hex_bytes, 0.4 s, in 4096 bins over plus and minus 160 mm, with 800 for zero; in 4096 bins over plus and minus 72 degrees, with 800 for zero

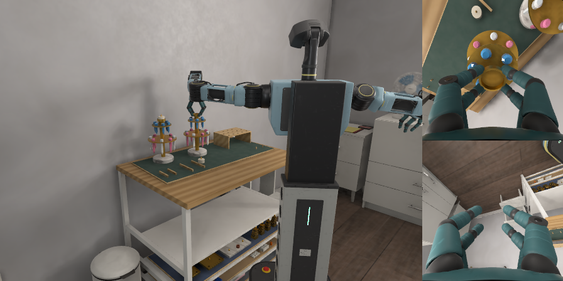R 1072 390 1585, -15 91 39, -93 0 -36, 34, tips 18 -25 131, 19 25 131, -19 25 131, -19 -25 131. L -89 343 1760, 0 100 0, -98 0 20, 26, tips 19 21 131, 19 -21 130, -19 -22 130, -19 22 130. Base. Camera 606, 0 28 96, 100 0 0

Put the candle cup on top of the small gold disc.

800800800800800800B3680080080080080080080080080080080080080080480E800800CC9C6E80A86981B7E67478397E673D83B7E68D183D800800800
